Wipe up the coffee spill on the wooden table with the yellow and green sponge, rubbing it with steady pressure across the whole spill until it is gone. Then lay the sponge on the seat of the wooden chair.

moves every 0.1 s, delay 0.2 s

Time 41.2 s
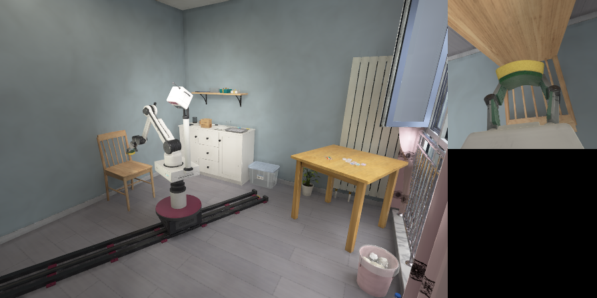C516 R216704906448573544436500423071e311575827

R469552525
R468552526
R468553526499500499500
R469552526
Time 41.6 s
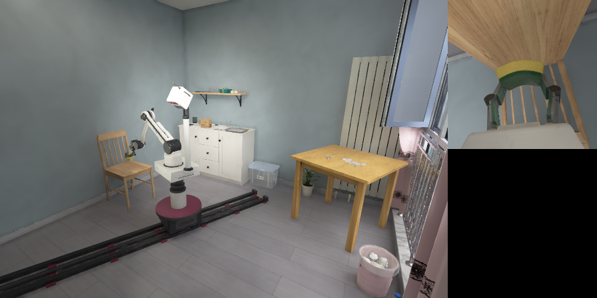C516 R206721915449574543436500423071e301592836

R472548523
R476543520
R481537515
R486533512
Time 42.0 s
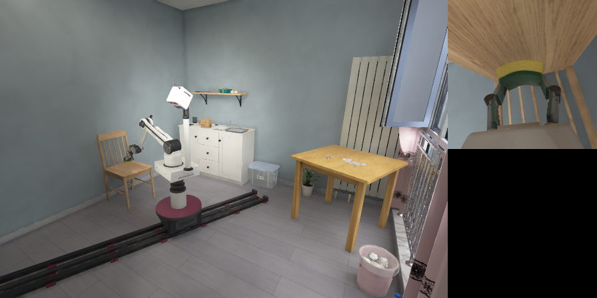C516 R196738923449575542436500423071e294611841

R490529508500500500500
R493527506
R495522503
R498517502
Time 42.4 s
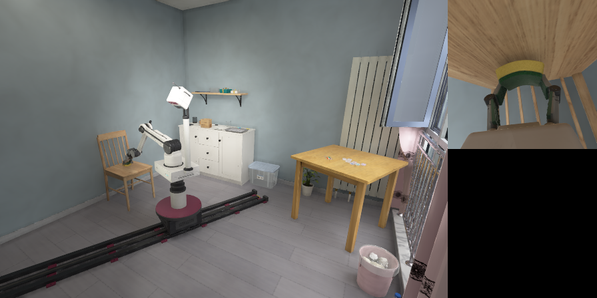C516 R191749927449575542436500423071e292623844

hold
R500506500
hold
hold
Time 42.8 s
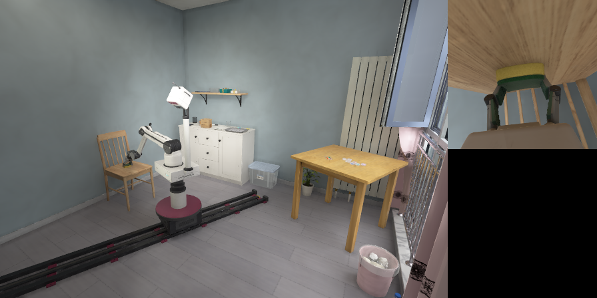C516 R191754928449575542436500423072e291627844

hold
hold
R500501500500500499540
R500501500500500499540
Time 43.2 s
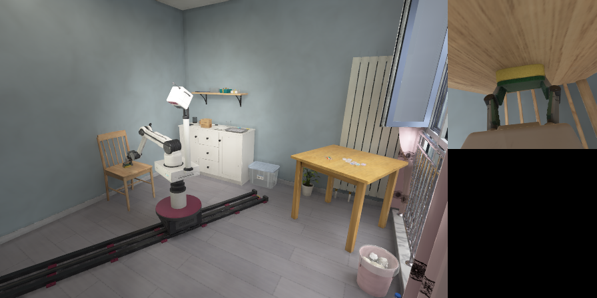C516 R191754928449575542436500423072e291627844

R499501500500500500540
R499501500500500500535
R500500500
hold
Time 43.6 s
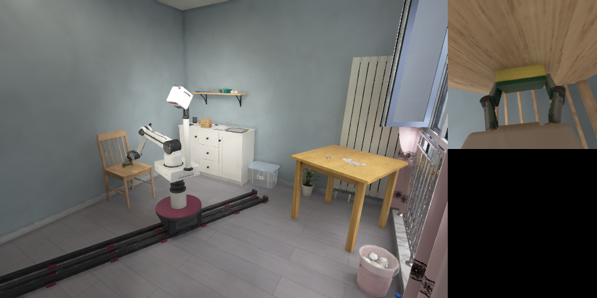C516 R190755928450575542436500423102e291628844

hold
hold
R502494499
R505484496
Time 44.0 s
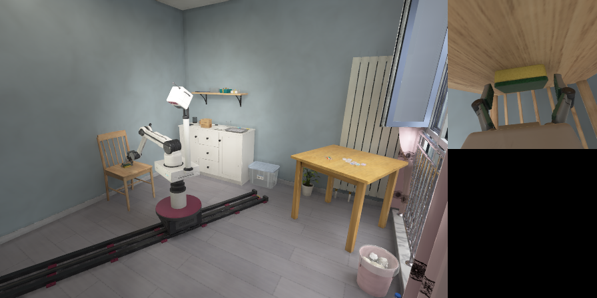C516 R191755928450575542436500423119e291628844

R510469492500500500504
R515455488
R517447486500500500506
R518446485
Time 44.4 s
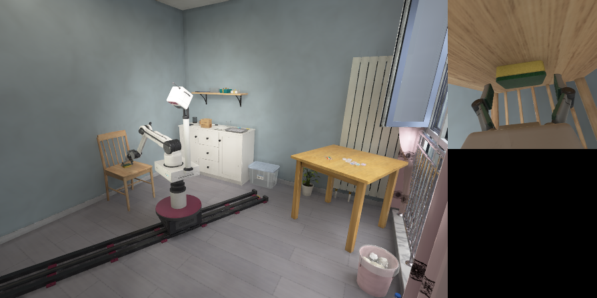C516 R193749926450575542436500423122e293618843

R515454487
R512466491
R507479494
R504489497
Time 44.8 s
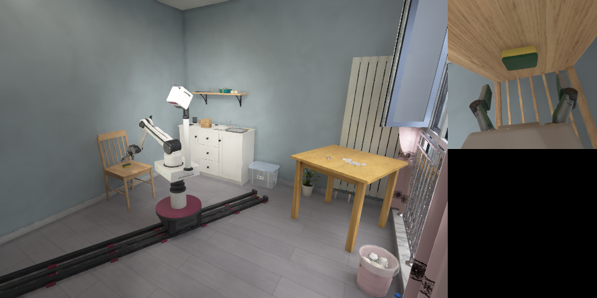C516 R198732922450575542436500423126e297602839

hold
R500499500
hold
hold
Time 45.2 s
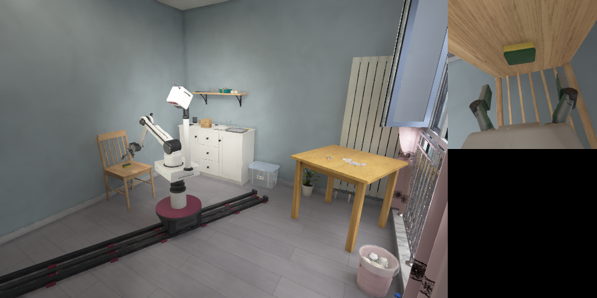C516 R199728920450575542436500423126e298599838

hold
hold
hold
hold
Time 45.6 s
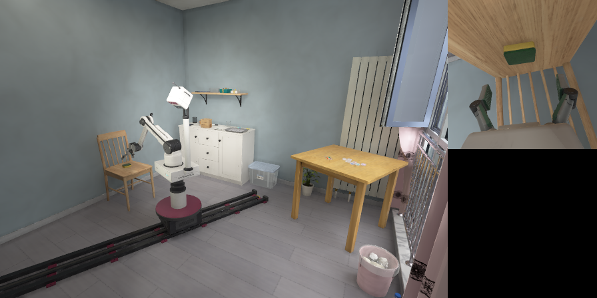C516 R199728921450575542436500423126e298599838

hold
hold
hold
hold
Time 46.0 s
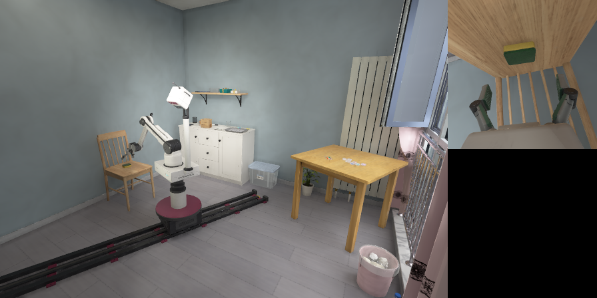C516 R199728921450575542436500423126e298599838

hold
hold
hold
hold
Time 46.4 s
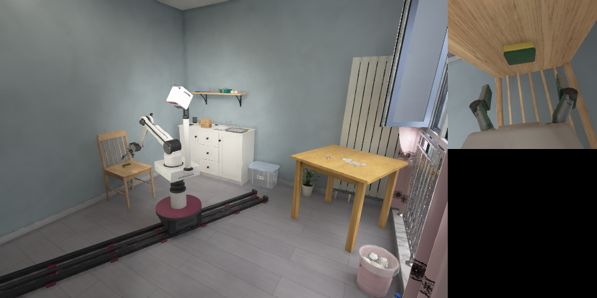C516 R199728921450575542436500423126e298599838

hold
hold
hold
hold
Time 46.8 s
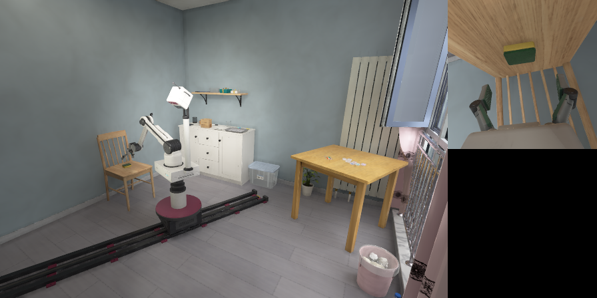C516 R199728921450575542436500423126e298599838

done
